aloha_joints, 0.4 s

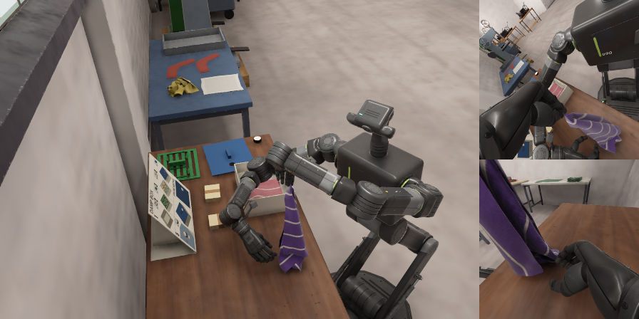R joints 66 42 -67 78 120 -78 -28, 442 -137 55, -59 24 -77, 38 92 0, 35, tips 15 22 125, 21 72 125, 4 72 125, -13 72 122, -28 74 109. L joints 120 -1 -83 61 147 -95 -68, 359 -117 371, 0 0 -100, 79 61 0, 0, tips 11 -45 124, 21 -47 125, 4 -50 127, -13 -47 122, -28 -49 109. Torso joints 264. Base. Camera 1168 802 1356, -45 -68 -58, -80 59 -7
[2.099, -0.024, -1.453, 1.066, 2.562, -1.654, -1.184, 0.00, 0.011, -0.045, 0.124, 0.021, -0.047, 0.125, 0.004, -0.050, 0.127, -0.013, -0.047, 0.122, -0.028, -0.049, 0.109, 1.148, 0.730, -1.166, 1.360, 2.102, -1.365, -0.487, 0.37, 0.015, 0.022, 0.125, 0.021, 0.072, 0.125, 0.004, 0.072, 0.125, -0.013, 0.072, 0.122, -0.028, 0.074, 0.109, 0.264, 0.000, 0.000, 0.000]

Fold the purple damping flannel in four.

[2.097, -0.024, -1.454, 1.066, 2.561, -1.654, -1.185, 0.00, 0.017, -0.063, 0.116, 0.020, -0.038, 0.120, 0.005, -0.041, 0.123, -0.013, -0.047, 0.122, -0.028, -0.050, 0.109, 1.116, 0.774, -1.185, 1.498, 2.125, -1.335, -0.452, 0.22, 0.015, 0.030, 0.123, 0.021, 0.068, 0.125, 0.004, 0.068, 0.125, -0.013, 0.067, 0.122, -0.028, 0.069, 0.109, 0.264, 0.000, 0.000, 0.000]
